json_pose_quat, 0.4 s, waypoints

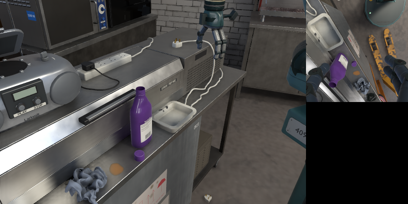R 226 -369 398, 0 0 -100, -3 100 0, 83, tips 0 -50 122, 10 48 123, -10 48 123. Camera 706 253 670, -35 -78 -52, -91 41 0
{"arm": {"position": [0.226, -0.369, 0.398], "rotation": [0.001, 0.015, -1.000, 0.000], "gripper": 0.083, "thumb": [0.000, -0.050, 0.122], "index": [0.010, 0.048, 0.123], "middle": [-0.010, 0.048, 0.123]}}

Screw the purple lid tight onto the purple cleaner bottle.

{"arm": {"position": [0.286, -0.366, 0.324], "rotation": [-0.001, 0.063, -0.998, 0.000], "gripper": 0.061, "thumb": [0.000, -0.040, 0.122], "index": [0.010, 0.036, 0.123], "middle": [-0.010, 0.036, 0.123]}}
